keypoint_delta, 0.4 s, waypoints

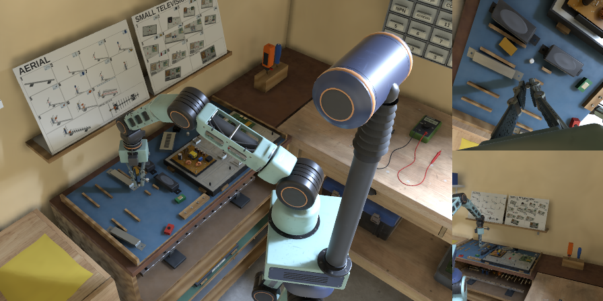R -308 1234 1172, -1 100 1, 100 1 7, 11. Base. Camera 1299, 1 68 74, 100 -1 0

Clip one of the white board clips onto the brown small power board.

R594487535518500487487500508 B500500500
